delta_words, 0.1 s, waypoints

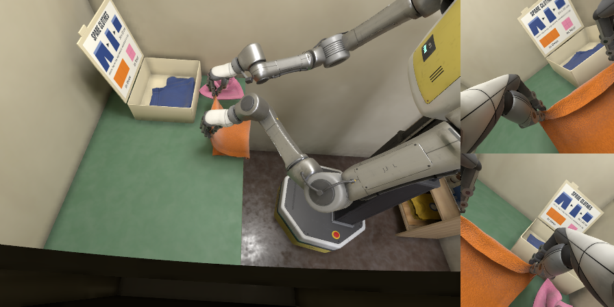R -42 728 730, -21 98 1, -98 -21 1, 0, tips 17 42 135, 26 56 136, 6 55 136, -11 52 131. L -53 726 521, -21 98 2, 97 21 -10, 0, tips 17 -41 135, 26 -54 136, 6 -55 136, -11 -51 132. Base. Camera 1654, 3 87 50, 100 -3 0

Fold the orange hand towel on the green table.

R left 1 down 2 tipaway 0t505537482i495479491m500488493r500500500 L left 2 down 3 tipaway 0 open 1t505464483i493520491m500512493r500499500 B499500500
